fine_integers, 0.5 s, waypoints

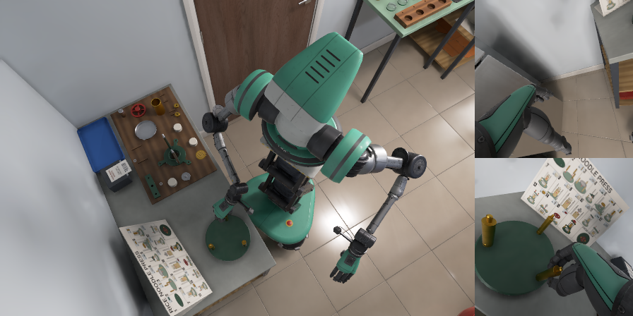R 390 -82 80, 0 -1 -100, 98 -21 0, 9, tips 11 33 124, 24 60 125, 5 55 125, -10 40 59, -21 40 54. L 234 441 119, -1 0 -100, -98 -17 1, 96, tips 15 12 123, 21 -106 124, 4 -106 125, -13 -107 122, -28 -104 102. Base. Camera 558 248 1609, -26 -29 -92, -65 76 -5
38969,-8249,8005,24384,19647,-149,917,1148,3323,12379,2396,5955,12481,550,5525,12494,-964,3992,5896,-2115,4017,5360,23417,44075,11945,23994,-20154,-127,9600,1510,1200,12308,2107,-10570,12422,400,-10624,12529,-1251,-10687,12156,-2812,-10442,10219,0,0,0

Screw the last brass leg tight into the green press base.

39036,-8190,8085,26285,17036,-176,0,1731,6199,11094,2127,4685,12024,539,4146,11752,-966,4094,5741,-2119,4125,5127,23421,44083,11938,23993,-20153,-126,9600,1510,1201,12308,2107,-10570,12422,400,-10624,12529,-1251,-10687,12156,-2812,-10442,10219,8,11,4
